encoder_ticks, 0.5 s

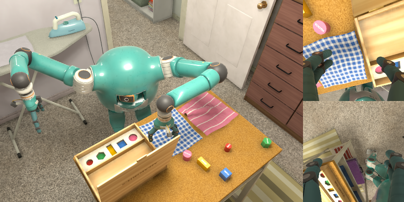R joints 113 146 -63 127 -58 98 10, 261 -460 175, 10 1 -99, -99 -7 -10, 126, tips 0 -75 146, 12 74 147, -12 74 147. L joints 143 62 -91 104 -63 87 -19, 469 99 142, 0 0 -100, 2 -100 0, 92, tips 0 58 146, 12 -52 147, -12 -52 147. Torso joints 360. Base. Camera 1115 -101 1136, -65 15 -74, 22 98 0
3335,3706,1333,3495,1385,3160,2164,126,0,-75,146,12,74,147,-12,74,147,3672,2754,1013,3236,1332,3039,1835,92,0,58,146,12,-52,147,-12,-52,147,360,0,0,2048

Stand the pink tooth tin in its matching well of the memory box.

3335,3705,1333,3495,1385,3160,2165,126,0,-75,146,12,74,147,-12,74,147,3592,2864,974,3207,1262,3019,1689,73,0,46,146,12,-38,146,-12,-38,146,360,0,0,2048
